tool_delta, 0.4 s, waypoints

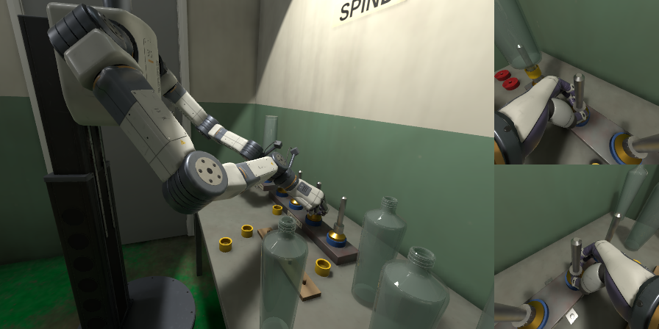R 249 362 686, 37 82 44, 76 0 -65, 18, tips 9 31 123, 23 62 126, 6 67 126, -10 40 59, -21 40 53. L 171 362 904, 54 83 -14, -27 1 -96, 18, tips 21 -28 125, 25 -61 126, 5 -62 123, -10 -40 60, -21 -41 54. Base. Camera 1166, 1 30 95, 100 -4 0

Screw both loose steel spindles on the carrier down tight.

R501499502466500550484t512525491i497485495m500481491r500501498l500501498 L501503498465501550486t493471489i497515495m501509498r500499497l500499497 B500500500
